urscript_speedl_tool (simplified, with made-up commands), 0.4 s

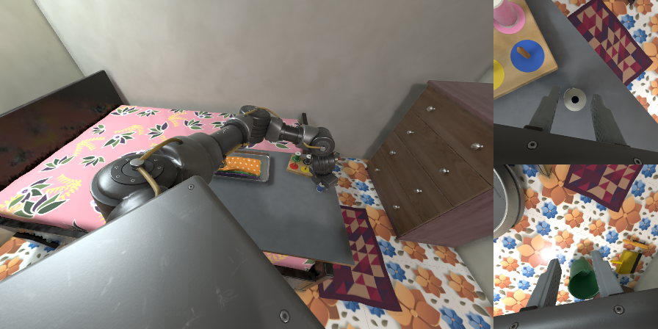R 516 499 -73, 11 99 6, 88 -12 46, 40. L 347 607 450, 37 91 19, 46 0 -89, 40. Base. Head 50 47. Camera 1397, 0 73 68, 100 0 0

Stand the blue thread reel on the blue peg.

right: speedl(in_tool([0.000, 0.000, 0.000, 0.00, 0.00, 0.00]), a=5)
right: rq_move(163)
left: speedl(in_tool([-0.012, 0.000, 0.035, 0.00, 0.00, 0.00]), a=5)
left: rq_move(161)
set_base([0.000, 0.000, 0.000])
set_head([0.00, 0.00])
